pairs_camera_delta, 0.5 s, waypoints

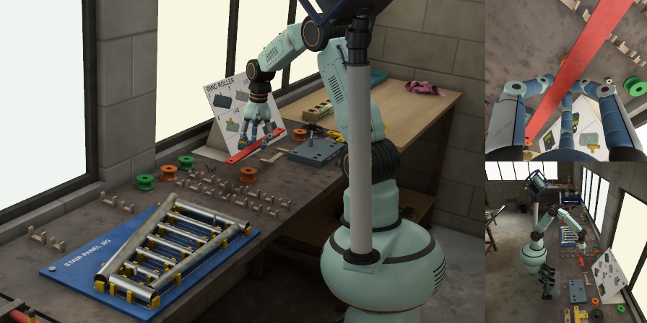R 40 -61 2131, -7 92 38, -87 -24 42, 22, tips 0 -29 147, 11 9 143, -11 9 143. Base. Camera 1707, 7 -92 -38

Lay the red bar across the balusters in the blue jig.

position x=-71 y=+65 z=-177 rotation rx=-0.6 ry=+0.2 rz=-0.1 grip=-15 thumb thumb_x=+0 thumb_y=+27 thumb_z=-13 index index_x=+0 index_y=-16 index_z=-5 middle middle_x=-1 middle_y=-15 middle_z=-4
